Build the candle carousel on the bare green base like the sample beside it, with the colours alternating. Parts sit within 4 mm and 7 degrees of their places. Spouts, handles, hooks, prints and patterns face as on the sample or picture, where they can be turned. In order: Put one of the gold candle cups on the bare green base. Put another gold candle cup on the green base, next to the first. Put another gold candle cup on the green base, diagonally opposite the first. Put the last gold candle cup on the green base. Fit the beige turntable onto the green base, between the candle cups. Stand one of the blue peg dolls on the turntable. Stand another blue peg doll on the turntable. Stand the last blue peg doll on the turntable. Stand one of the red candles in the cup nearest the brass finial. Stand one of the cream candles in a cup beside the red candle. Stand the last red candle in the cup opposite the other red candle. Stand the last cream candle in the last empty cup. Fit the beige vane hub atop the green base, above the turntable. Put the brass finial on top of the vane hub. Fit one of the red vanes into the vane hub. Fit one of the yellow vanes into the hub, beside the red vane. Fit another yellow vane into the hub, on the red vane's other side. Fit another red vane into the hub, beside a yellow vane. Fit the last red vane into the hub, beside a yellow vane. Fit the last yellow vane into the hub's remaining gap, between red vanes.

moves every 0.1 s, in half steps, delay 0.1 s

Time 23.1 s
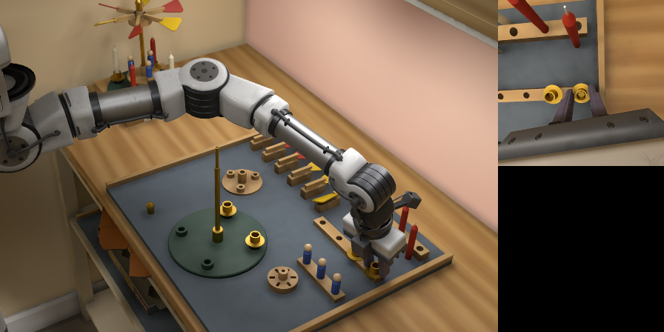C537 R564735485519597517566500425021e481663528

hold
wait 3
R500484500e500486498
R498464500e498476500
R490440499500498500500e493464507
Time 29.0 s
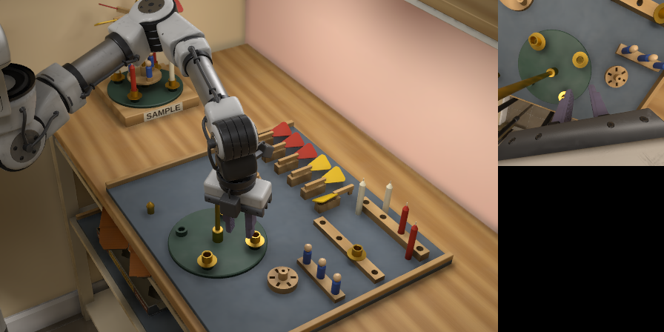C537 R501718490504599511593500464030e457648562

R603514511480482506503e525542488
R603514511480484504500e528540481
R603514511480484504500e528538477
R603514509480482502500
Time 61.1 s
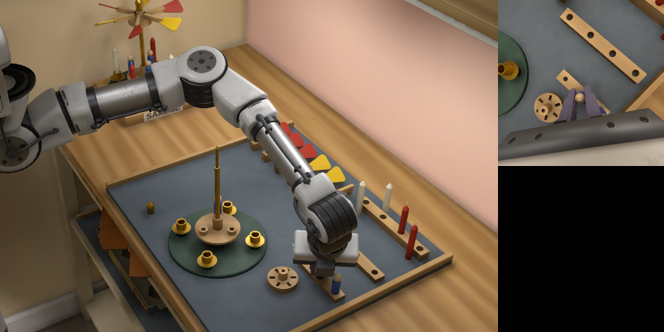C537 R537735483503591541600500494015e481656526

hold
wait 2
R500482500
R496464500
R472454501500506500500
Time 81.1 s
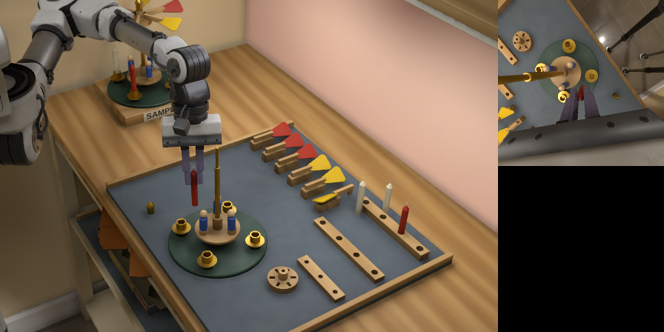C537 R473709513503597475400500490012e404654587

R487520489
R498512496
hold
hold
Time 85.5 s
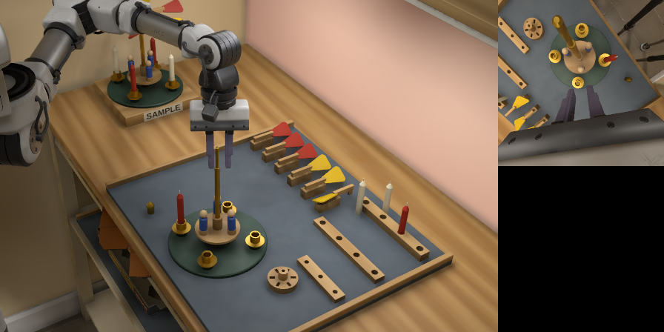C537 R490705524501598481400499492022e415651585

R604506517510496499500e584494470
R603506511510496499500e585494464
R605506505508494499500e587496458
R605506503508494499500e586498452
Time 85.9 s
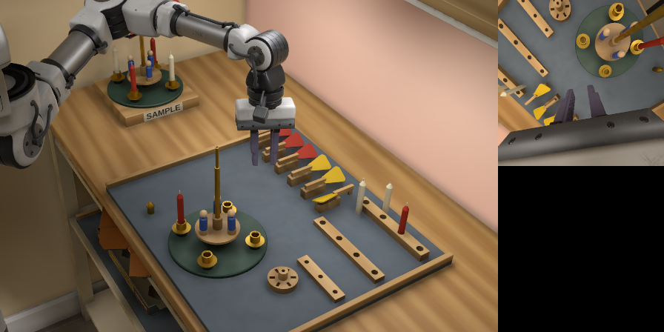C537 R512706528501599487401499488025e433650579

R605506503510494499500e586500446
R605506503510494499500e585506440
R605506503508496499500e584510434
R603506503508496499500e584510426
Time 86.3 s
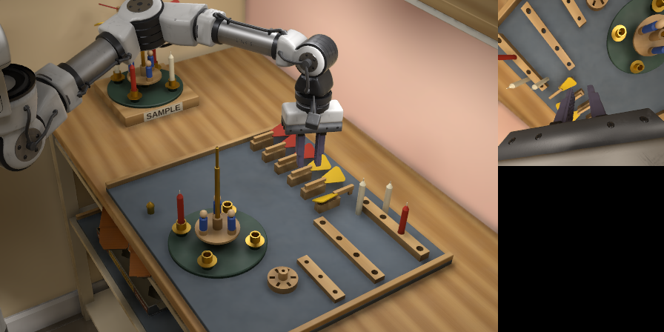C537 R535707529501600493401499484025e451651567

R602506501510496499500
R597508501510496499500
R566520500506496499500
R534530501
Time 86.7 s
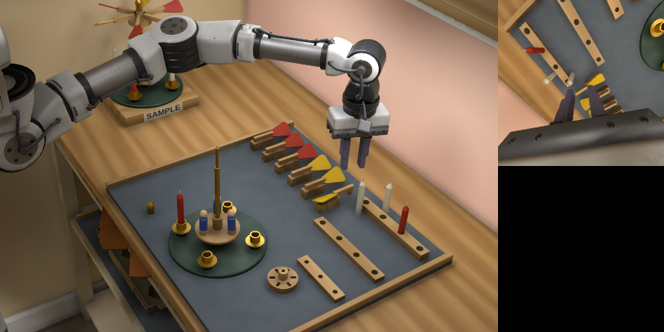C537 R557709530500600498402499481025e469654549

R514524501
R504512500
R502504500
hold
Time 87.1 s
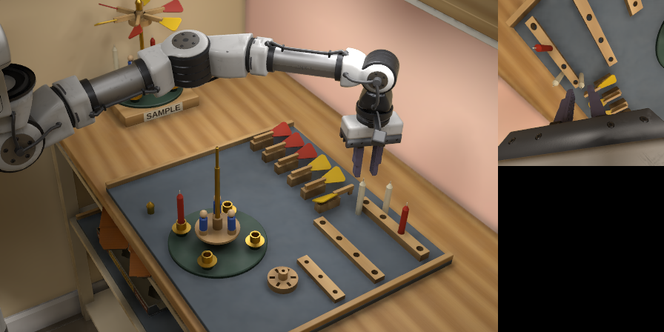C537 R561713530500600499402500480025e473658545

hold
hold
hold
R498516500
R498534498
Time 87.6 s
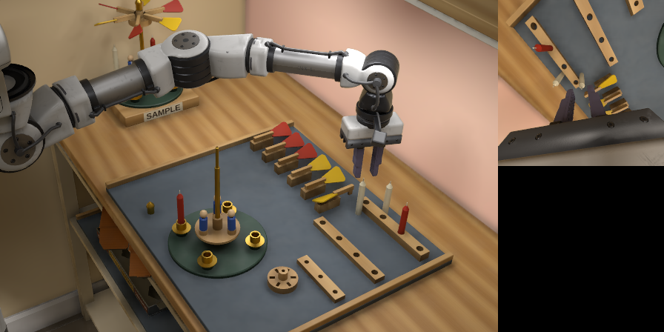C537 R561714530500600500402500480025e473658545

R500546500502498500500e498514504
R500548500e502514502
R500538500500500500500
R500526500
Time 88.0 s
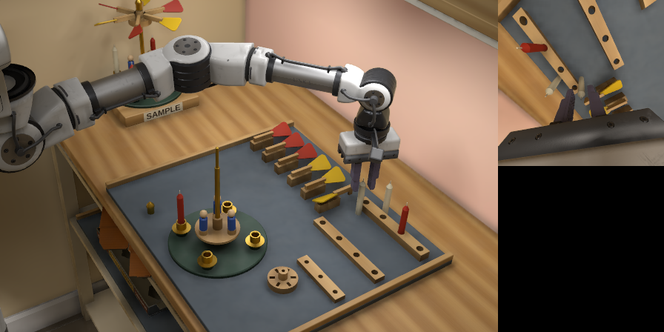C537 R561723530500600500402500479025e473661546

R500514500
hold
hold
R500498500500500500475
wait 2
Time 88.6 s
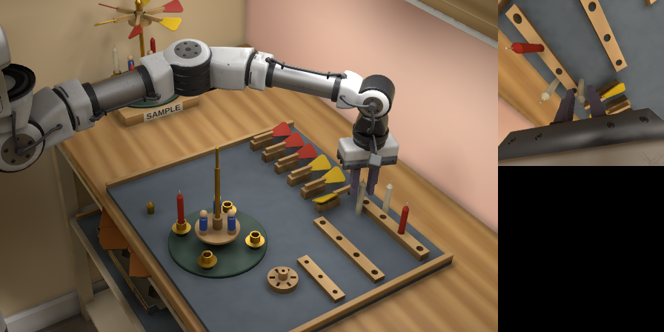C537 R561726530500600500402500479025e473663546

hold
hold
hold
hold
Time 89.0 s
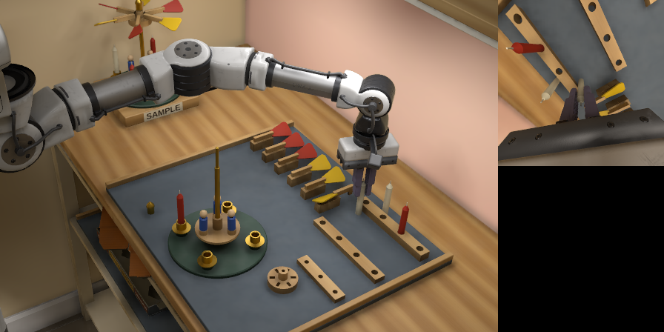C537 R561726530500600500402500479012e473663546

hold
R500484500
R498466500
R490450499
R476448498
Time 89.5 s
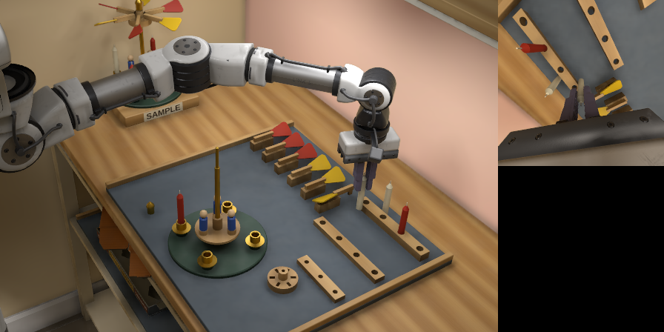C537 R560721530500600500402500479012e472661546

R443458495500498500500e458462550
R413476494500496502500e436460570
R399484493498496502500e430470573
R397488491498496502500e430474565
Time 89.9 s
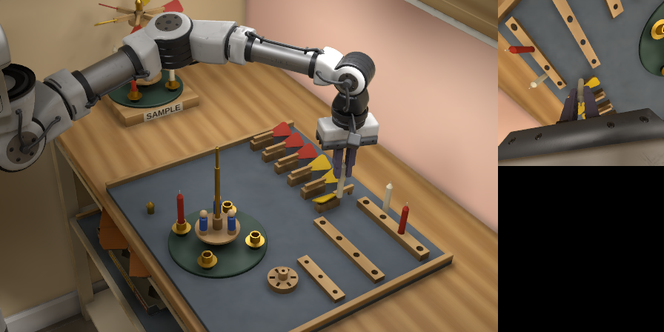C537 R547713529501600501403501478012e464654556

R397488491500496502500e429474557
R397488491500496502500e428476551
R397488491498496502500e430478544
R399488491498496502500e429478539
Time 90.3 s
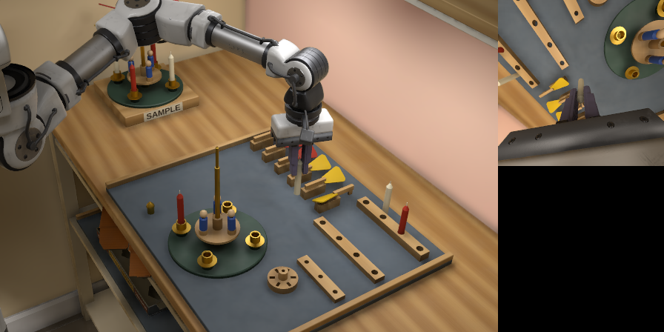C537 R524710527501600501403501475012e448648569

R399488489498496502500e427478535
R397490491500496500500e426480531
R401496491500496500500e430486526
R411506492498496502500e438492522
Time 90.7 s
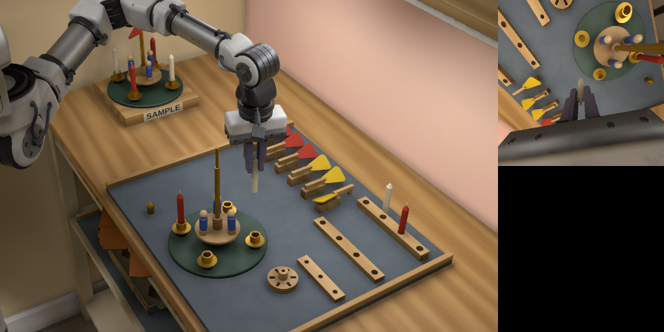C537 R502708525501600501404501472012e432643577

R441522495
R474532496
R494528499
R500514500500498500500
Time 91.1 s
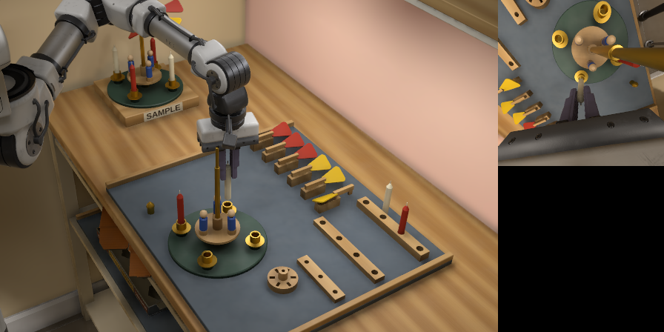C537 R491713523500600500404500470012e423644581

R500504500
hold
hold
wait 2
R500502500
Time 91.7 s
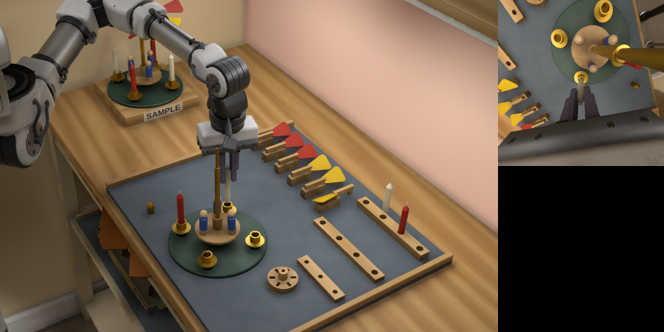C537 R491714523500600500405500470012e423644581

R500506502
R500510502
R500512502
R500512500
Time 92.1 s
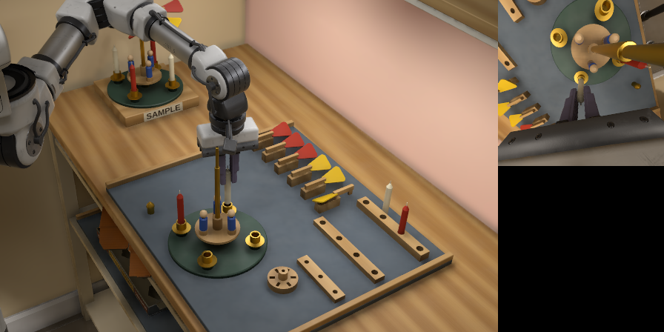C537 R491715524500600500405500470012e423645581

R500510500
R500510500
R500512500
R500514500
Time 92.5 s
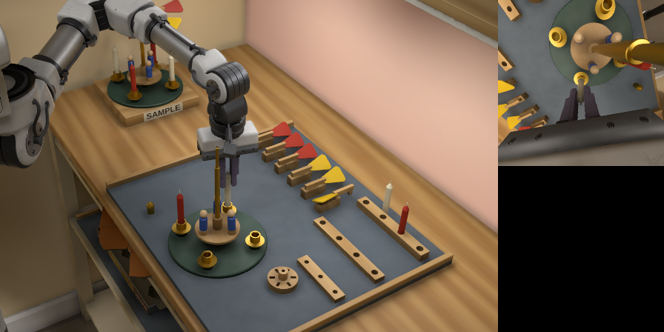C537 R491717524500600500405500470012e423646581

R500514500
R500516500
R500518500
R500516500
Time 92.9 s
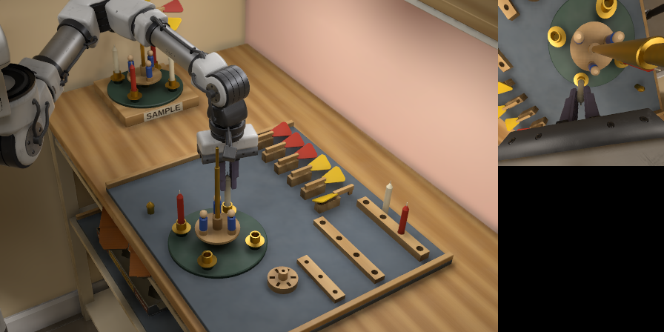C537 R491719524500600500405500470012e424647581

Re502496498
hold
hold
R500504500
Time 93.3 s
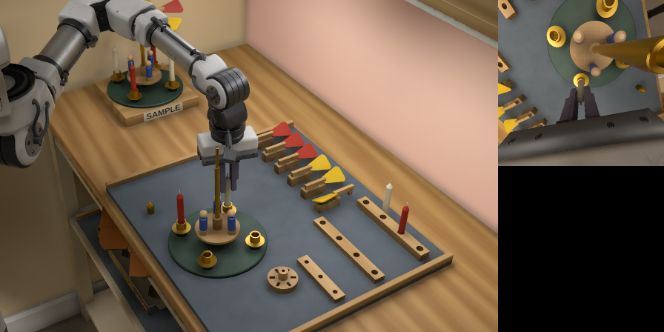C537 R491720524500600500405500470012e424647581

R500502500500502502510
R500500500
R500500500500500500500
hold
hold
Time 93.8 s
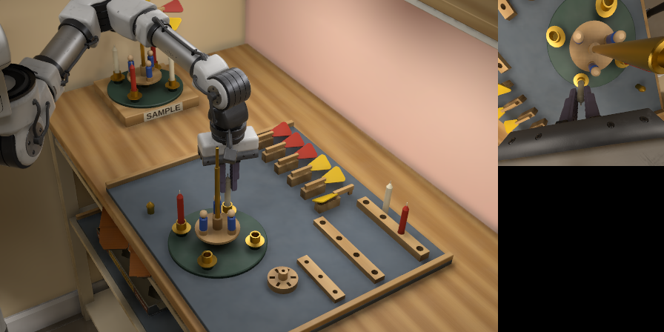C537 R491720524500600500405500470020e424647581

hold
R500498500
R500484500
R500466500
R500456500
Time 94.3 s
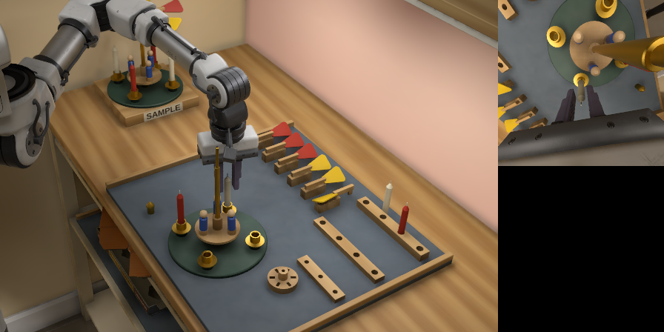C537 R491718524500600500405500470022e424646581

R504454500
R524454496498494500500e511478489
R547458492496490498500e531496487
R575474487494484497500e555514483
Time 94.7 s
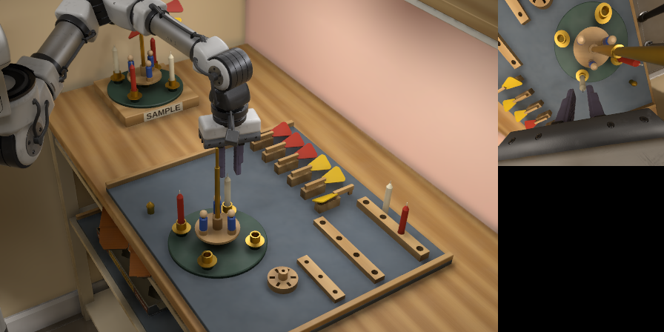C537 R493709523500600500405500468022e424642580

R595496485492478497500e570518476
R605504483492476497500e574516469
R607504482494476497503e571516465
R605504483493476495500e569516462
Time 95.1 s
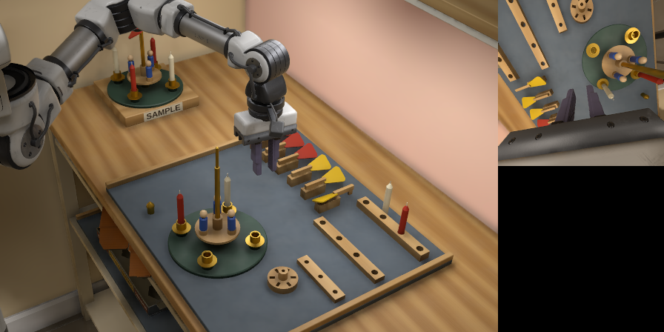C537 R513706520502600494411500455022e438645575

R607506484491476493500e567518460
R607506484493478493500e564518456
R607504484493478493500e566516450
R607506484493476493500
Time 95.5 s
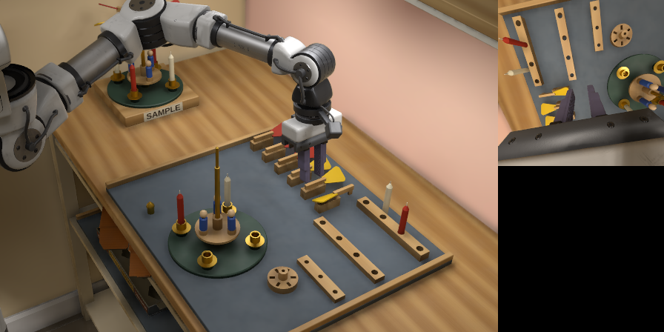C537 R536706517507599490420499440025e453649566

R607506484493476493500
R607504484493476493500
R607504484495476492500e557518425
R605504484495476490500e559516416
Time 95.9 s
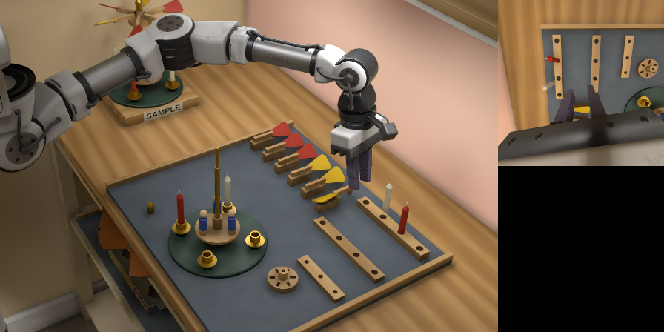C537 R559707514513598486432499427025e467654552

R599506487495478490500e554520411
R570518492497484494500
R538528497500492496500
R516524501
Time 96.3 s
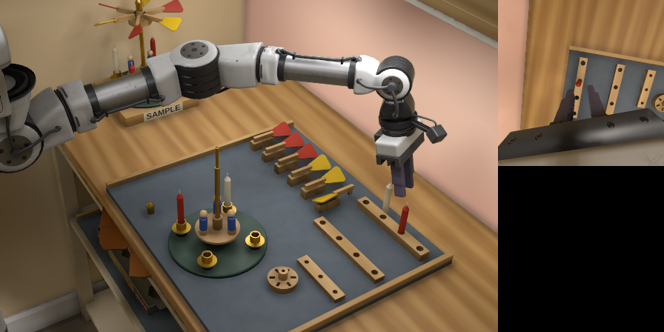C537 R578709511520597485444499417025e478659534

R506512501
hold
R500502500
hold
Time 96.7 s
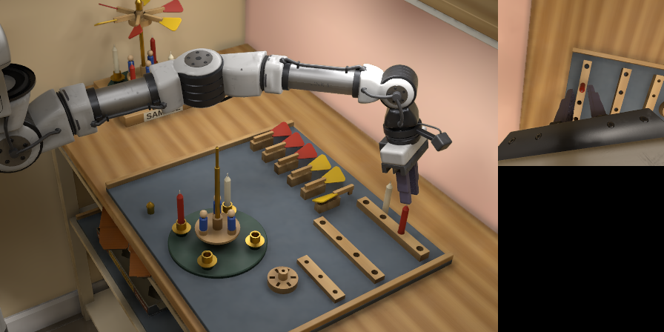C537 R581712511521597486445500417025e479661532

hold
hold
R500516500500498500500
R500534500
R502548500
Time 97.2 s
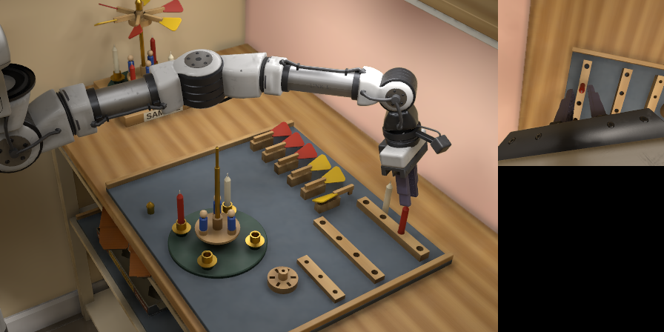C537 R581716511521597486445500416025e479663533

R502548500502500498500
R500538500
R500526500
R500514500
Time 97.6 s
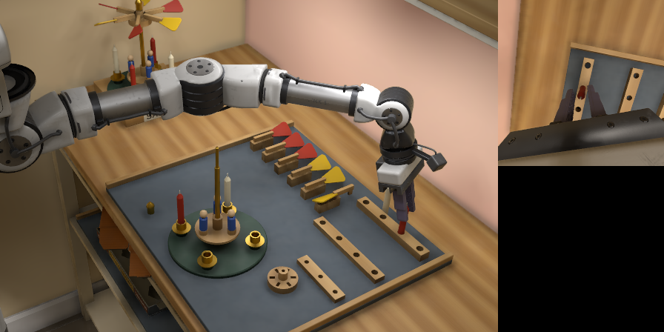C537 R581724511522597486445501416025e479666534

hold
hold
R500498500500500500475
hold
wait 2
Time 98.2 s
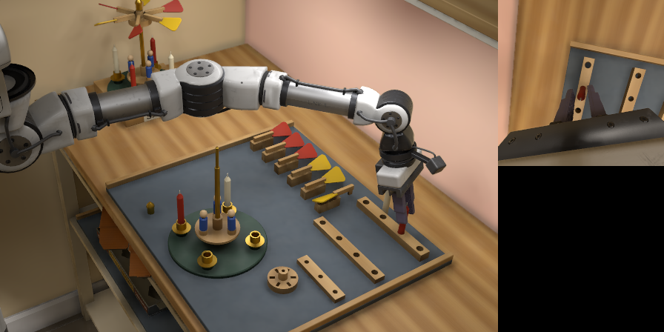C537 R581725511522597486445501416025e479667534

hold
hold
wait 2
R500484500e500484498
R498466498
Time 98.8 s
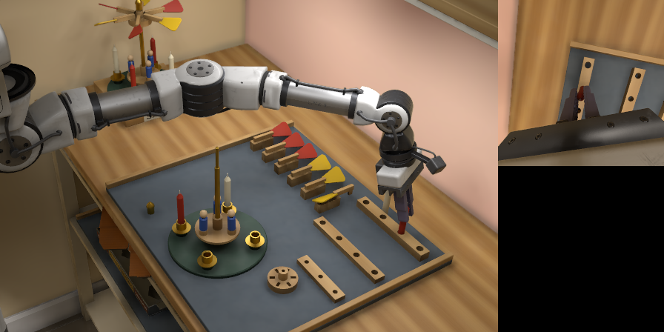C537 R581725511522597486445501416012e479667534

R488450497500506500500
R472446497498516500500
R439460493498534500500
R408480486500552502500e451480581
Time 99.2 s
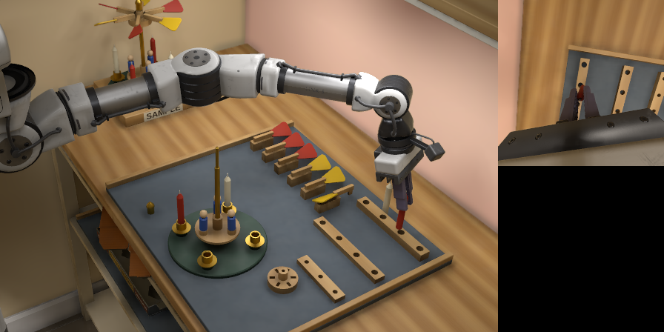C537 R578716510522596485441501419012e477662538

R394490485500560502500e449486579
R392492484500560502500e448494571
R392494484500560502500e449502563
R392494486498562502500e451500555
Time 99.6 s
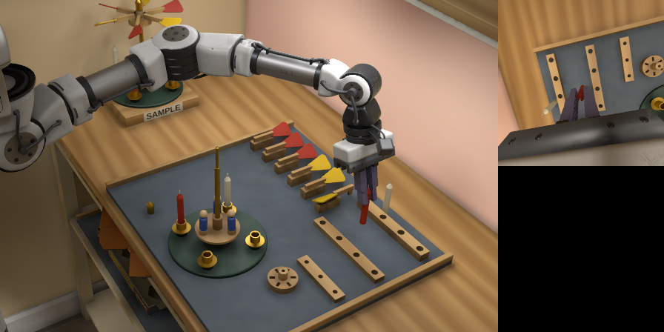C537 R557712507514597478413501450012e466659555

R390492486498562502500
R390492486500560500500
R392494486500560502500e459508538
R392494488500562502500e463502531
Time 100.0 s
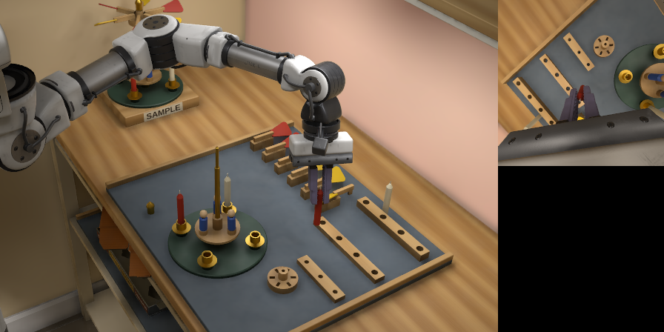C537 R533710504503597474400501493012e455659566

R394492487500562502500e462502529
R400496487498556502500e470506523
R429510490498540502500
R461524495500522502500
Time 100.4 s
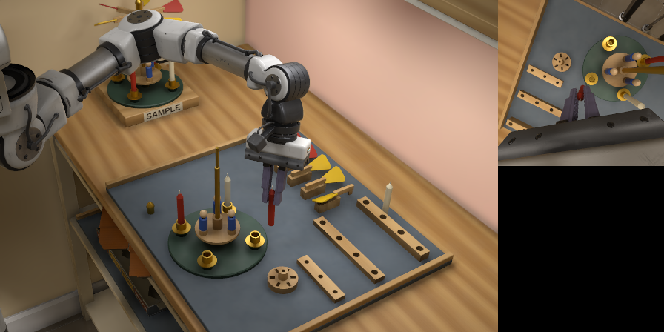C537 R510709501491597476407501537012e447660572

R484522499500510502500
R496512500
hold
hold
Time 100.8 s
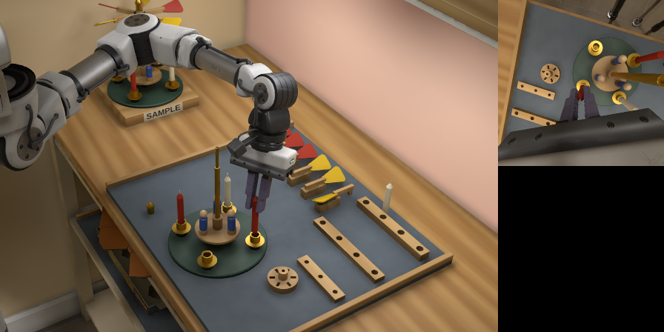C537 R505713500488597477411500546012e446663574

hold
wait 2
R500504500
R500508500
R502510502
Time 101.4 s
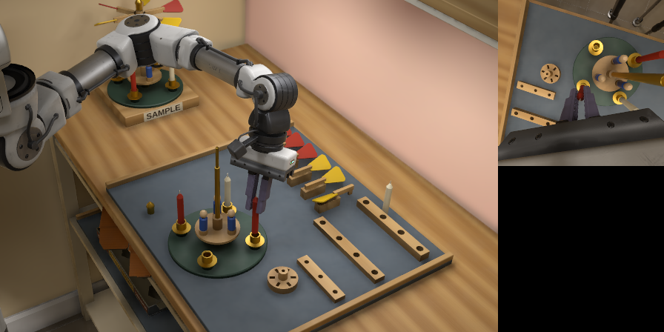C537 R505713500488597477411500546012e446663574

R502510502
R500510500
R500512500
R500512500
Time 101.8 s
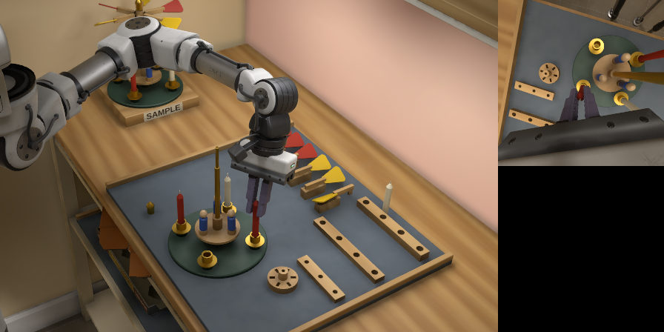C537 R505716500488596477411500546012e446664574

R500512500
R500514500
R500516500
R500516500
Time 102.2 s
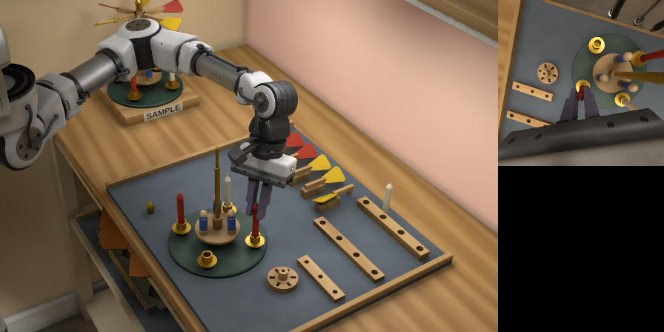C537 R505717500488597477411500546012e446665574

R500516500e500500500
R500514500
hold
R500508500
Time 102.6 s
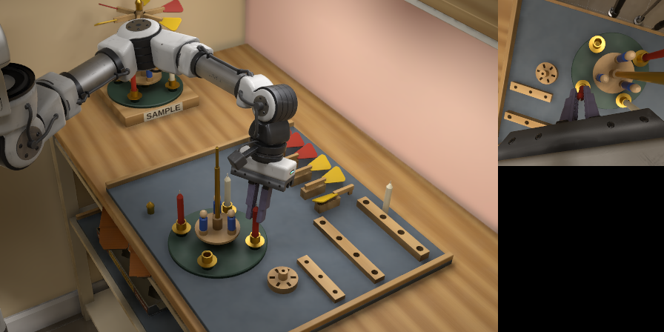C537 R505719500488596477411500546012e446666574

R500508500
hold
R500506500
R500502500
R500502500500498500510
R500500500
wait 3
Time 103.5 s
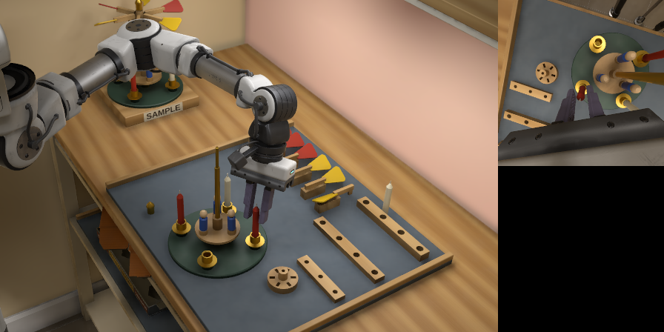C537 R505719500488596477411500545022e446666574

hold
R500492500
R500476500
R500462500
R500456500
